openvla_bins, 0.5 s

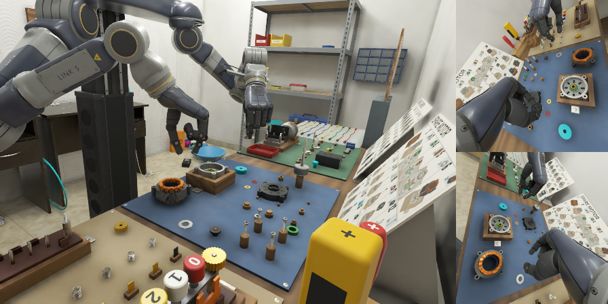R -89 -9 575, -7 95 31, 92 -6 38, 10, tips 15 29 124, 15 65 126, 6 43 74, -10 40 66, -22 39 59. L 63 -55 759, -7 95 31, -9 -32 94, 5, tips 15 -30 125, 16 -58 125, 7 -43 70, -9 -41 62, -21 -40 56. Base. Camera 332, 6 -95 -32

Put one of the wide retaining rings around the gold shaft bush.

128 128 128 128 128 128 28 128 128 128 128 128 128 128 128 128 128 128 128 128 128 128 56 168 113 129 134 129 0 128 128 128 128 128 128 128 128 128 128 128 128 128 128 128 128 128 128
